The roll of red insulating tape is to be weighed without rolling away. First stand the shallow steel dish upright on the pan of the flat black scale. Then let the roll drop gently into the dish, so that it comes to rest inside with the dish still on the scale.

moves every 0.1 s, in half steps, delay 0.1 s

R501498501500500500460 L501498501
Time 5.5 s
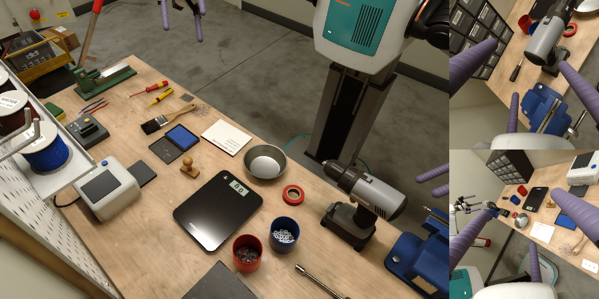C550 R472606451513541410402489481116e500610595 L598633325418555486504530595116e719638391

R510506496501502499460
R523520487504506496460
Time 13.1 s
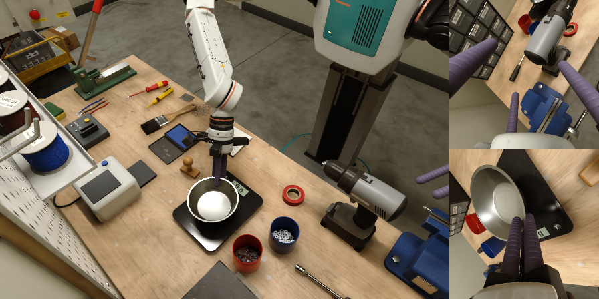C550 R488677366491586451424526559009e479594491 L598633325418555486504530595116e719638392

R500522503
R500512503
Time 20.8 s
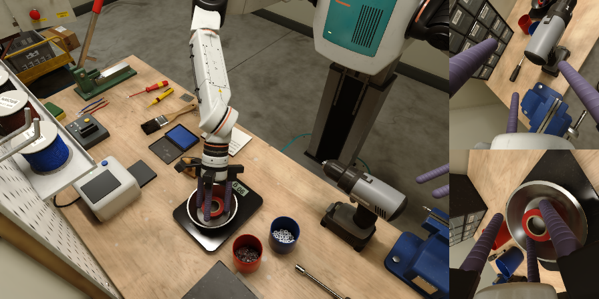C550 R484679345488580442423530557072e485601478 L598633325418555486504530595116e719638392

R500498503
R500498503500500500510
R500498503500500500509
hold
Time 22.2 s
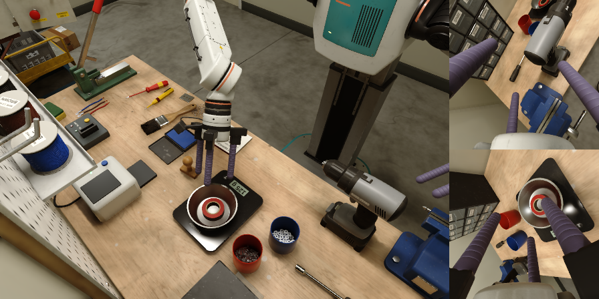C550 R486654358488580441423530557081e480587491 L598633325418555486504530595116e719638392

R504476516
R501492507
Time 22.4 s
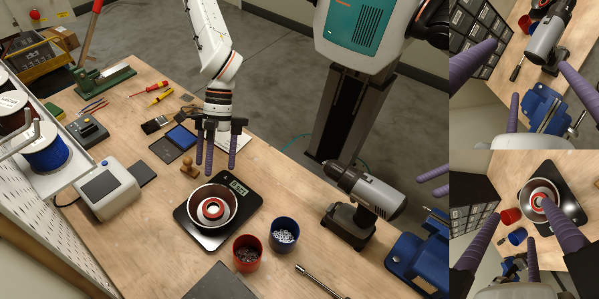C550 R487649360488580441423530557081e479584494 L598633325418555486504530595116e719638392

hold
hold
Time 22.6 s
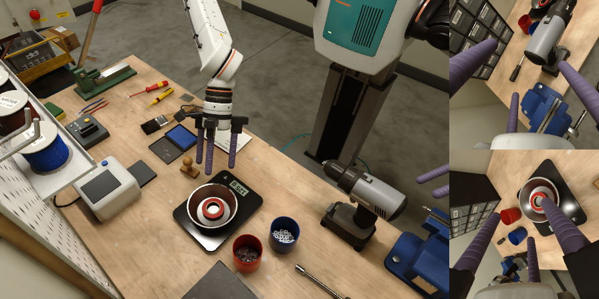C550 R487650361488580442423530557081e479583494 L598633325418555486504530595116e719638391

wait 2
R501496504
hold
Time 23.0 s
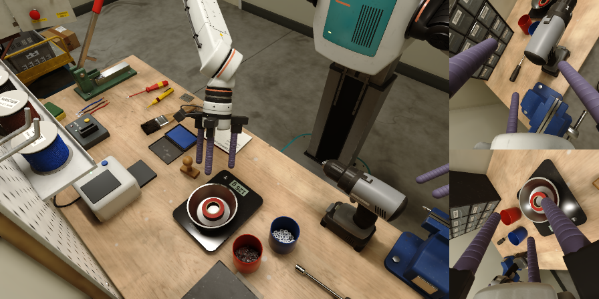C550 R487649361488580442423530557081e479583494 L598633325418555486504530595116e719638391

hold
hold
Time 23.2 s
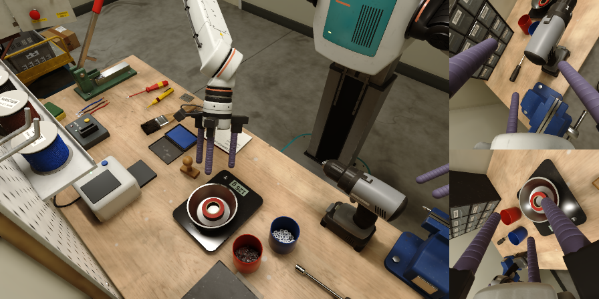C550 R487649361488580442423530557081e479583494 L598633325418555486504530595116e719638392

hold
hold
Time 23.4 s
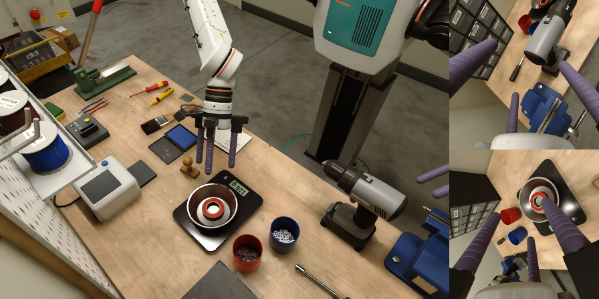C550 R487649361488580442423530557081e479583494 L598633325418555486504530595116e719638392

hold
hold
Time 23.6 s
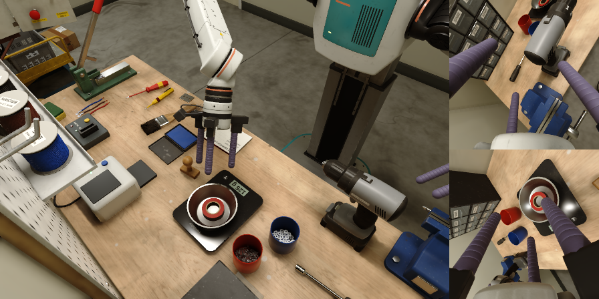C550 R487649361488580442423530557081e479583494 L598633325418555486504530595116e719638392

hold
hold
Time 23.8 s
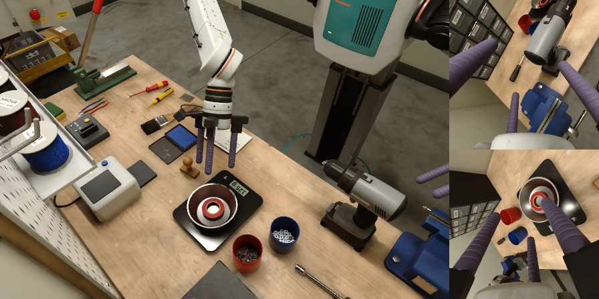C550 R487649361488580442423530557081e479583494 L598633325418555486504530595116e719638392

done
